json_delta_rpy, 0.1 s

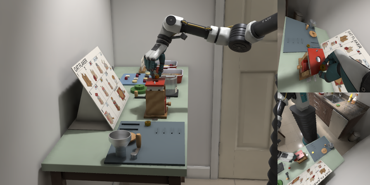R 475 -543 170, 0 0 -100, 82 57 0, 11, tips 15 29 124, 15 66 126, 7 43 74, -10 40 66, -21 39 60. Base. Camera 728 986 609, -10 -94 -32, -99 12 -4

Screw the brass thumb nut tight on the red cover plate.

{"arm": {"position": {"x": 0.5, "y": 0.1, "z": -0.1}, "grip": 0.08}}
